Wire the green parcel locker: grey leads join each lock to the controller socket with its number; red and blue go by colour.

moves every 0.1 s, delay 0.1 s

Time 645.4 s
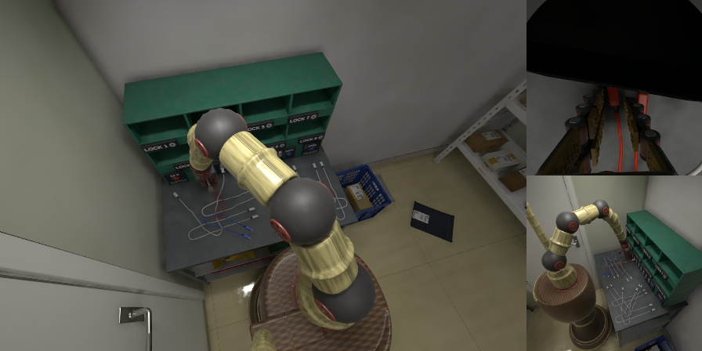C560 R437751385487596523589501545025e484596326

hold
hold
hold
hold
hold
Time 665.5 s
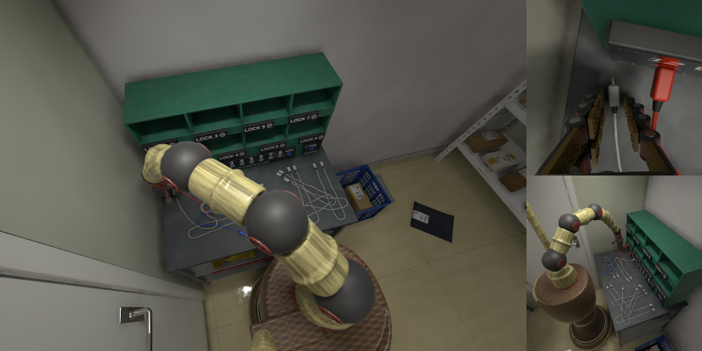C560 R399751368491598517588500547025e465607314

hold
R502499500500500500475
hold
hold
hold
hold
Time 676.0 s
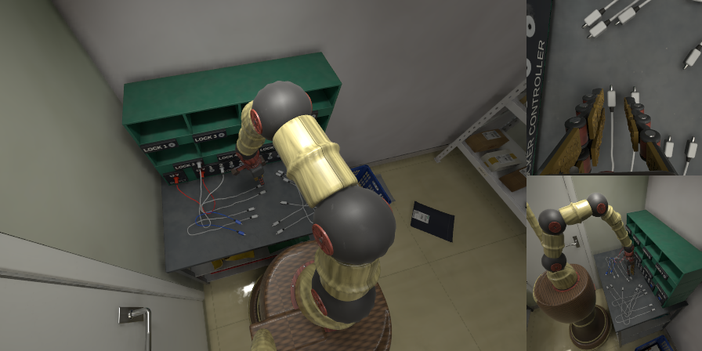C560 R500738380516598509544501410025e513579326

R492525499501501500500
R496522498
R499516498
R501513499
R502510499500500501475
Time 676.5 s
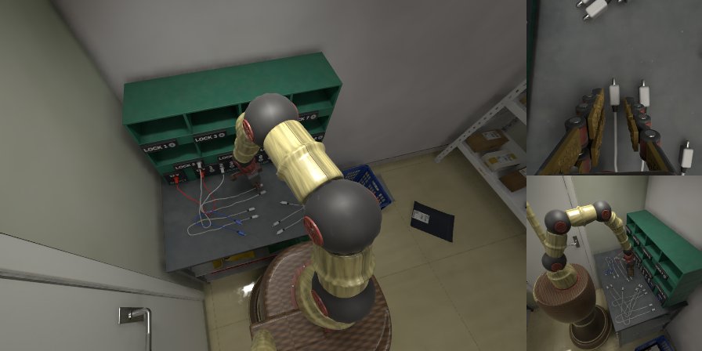C560 R497750380517598509543501410025e509589329

hold
hold
hold
hold
hold
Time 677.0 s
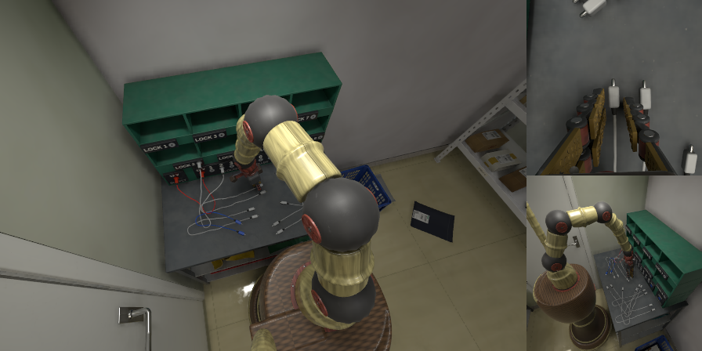C560 R497752380516598509543501410020e509591330

hold
hold
hold
hold
hold
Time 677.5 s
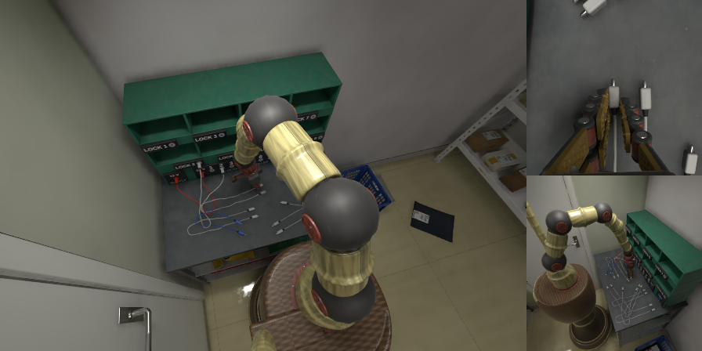C560 R497752380516598509543501410012e509591330

hold
R501494499
R501486499
R500474500500498500500
R500461500500493499500
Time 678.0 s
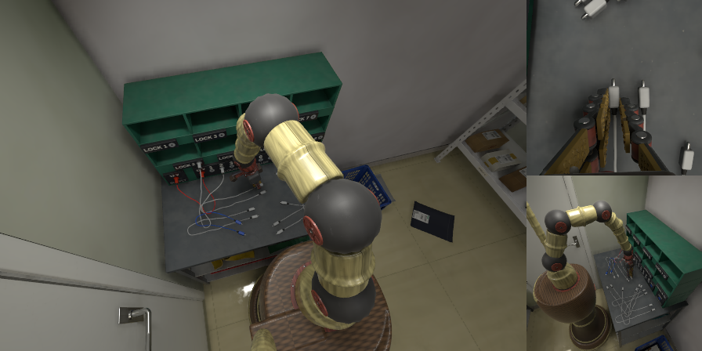C560 R497747380516598509544501410012e510587328

R497451499500487499500
R491444498500481499500
R478446495500477499500
R461452493499475499500
R450459491499475499500
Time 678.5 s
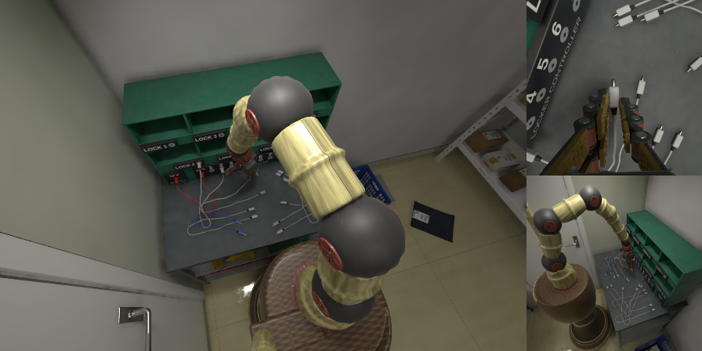C560 R490724379514598515568501426012e511571319

R446462491499475500500
R446462491500476500500
R446461491500476500500
R446462490500475500500
R446462490500475501500
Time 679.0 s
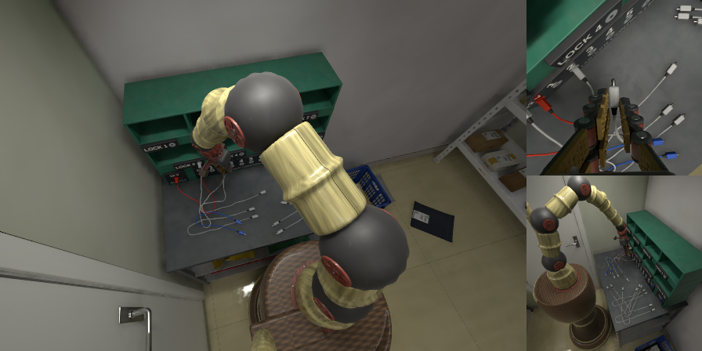C560 R463705375508598520592500462012e505561307

R446462490500476501500
R446461491500476501500
R447462490500476500500
R447462490500476500500
R453467494500479501500
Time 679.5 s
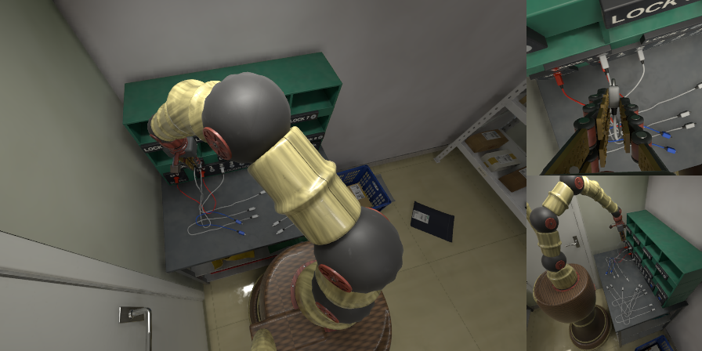C560 R433684369499597522600499509012e499555298

R462473501500483501500
R476483508500489501500
R487491514
R495496513
R499498507
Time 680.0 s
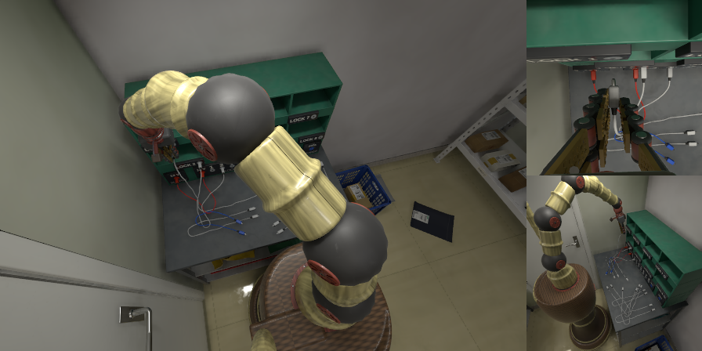C560 R420676374494597522597500525012e495557300

hold
hold
hold
hold
hold
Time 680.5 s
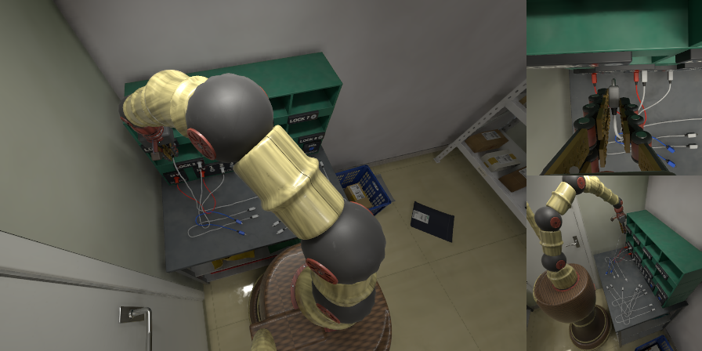C560 R420676374494597522597500525012e495557301

R502498499
hold
hold
hold
hold
hold
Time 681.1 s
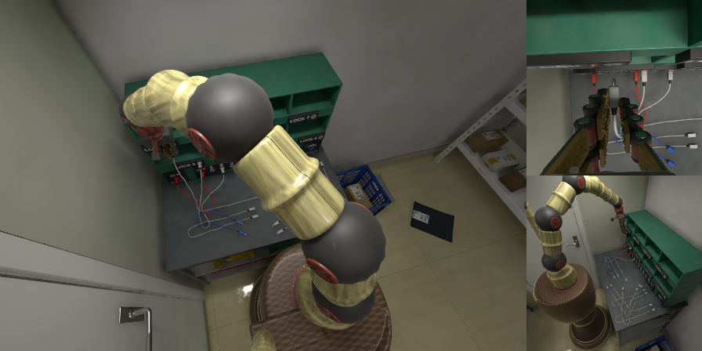C560 R420676374494597522597500525012e495557300

R501498501
R500498503
R500497505
R500497505
R500497505
R500497505
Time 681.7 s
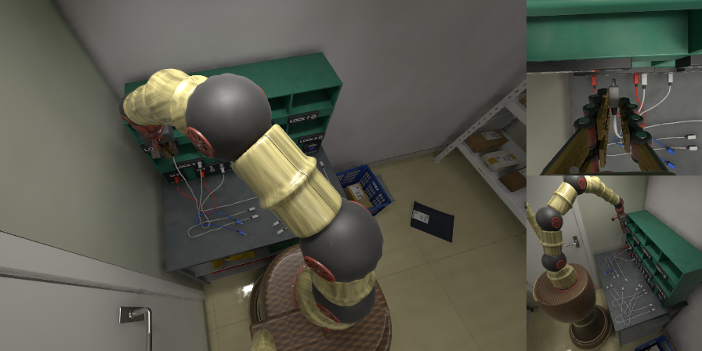C560 R420676376494597522597500525012e495557301

R500497505
R500498505
R500498505
R500497505
R500497506
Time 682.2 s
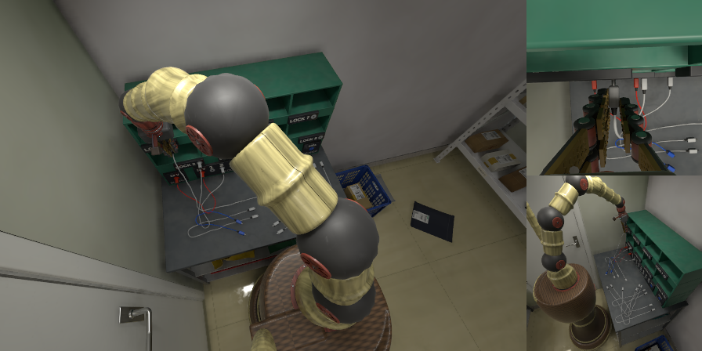C560 R419676379494597522597500525012e494559303

R499496507501500501500
R499496508
R498496509
R498495509
R498495511
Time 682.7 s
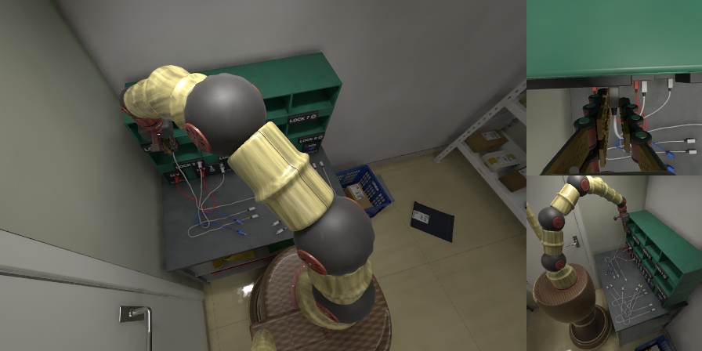C560 R418676381495598520597500525012e492560306

R497495513
R501499501500500500500
hold
hold
hold
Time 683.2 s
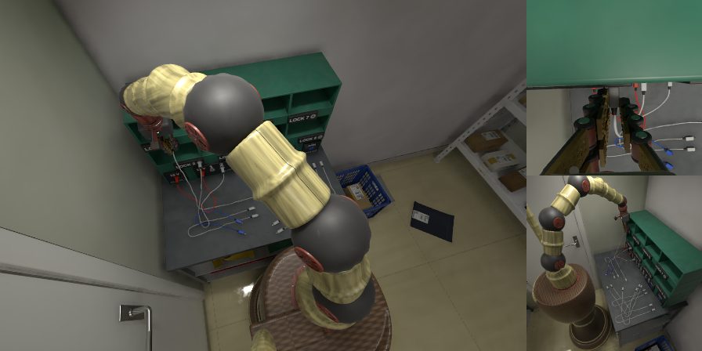C560 R418676382495598519597500526012e492561307

hold
hold
R502499500
R502499498
hold
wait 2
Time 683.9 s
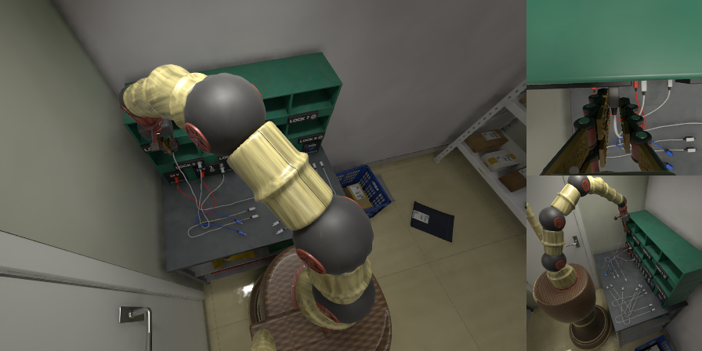C560 R418676381495598519597500526012e493560305

R502499498500500500513
hold
hold
hold
hold
hold
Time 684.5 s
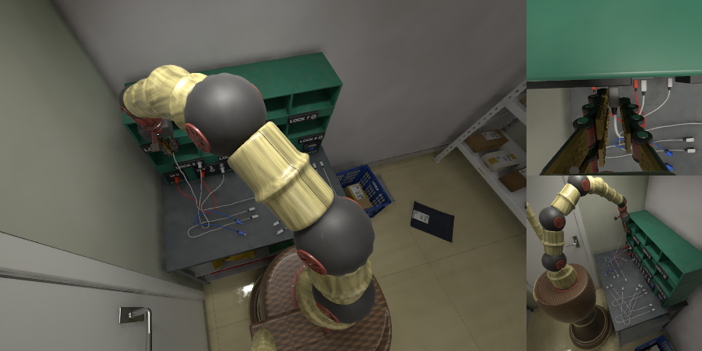C560 R419676380495598519597500526015e493560305

hold
hold
R502494497
R504488492
R509482484500502500500
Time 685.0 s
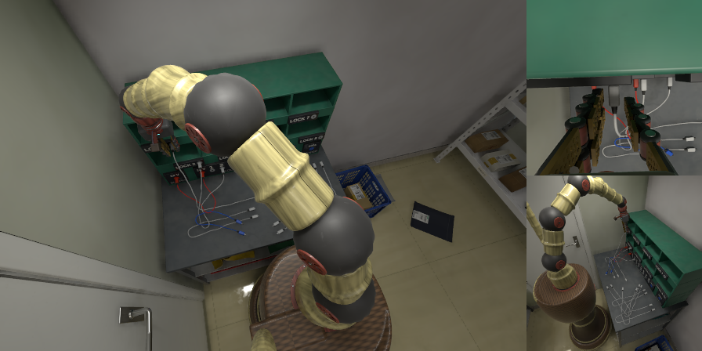C560 R419676380495598519597500526025e493560304

R517481477500505500500
R529486473500511500500
R543497471500518500500
R551513477500523500500
R554527489499524500500
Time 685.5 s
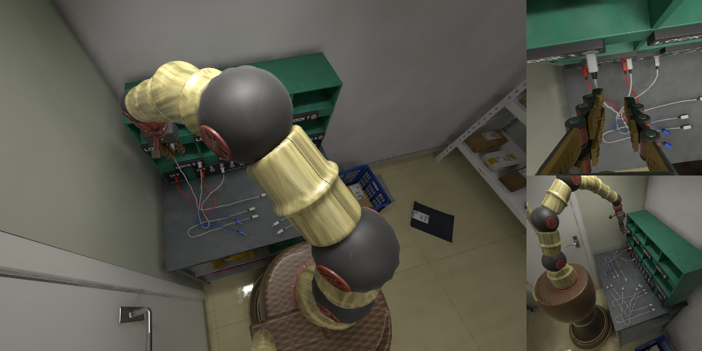C560 R430670369497598520599500511025e502551296

R554536500499524500500
R553540504499525500500
R552540504500525499500
R553539503500524499500
R553538502500523500500
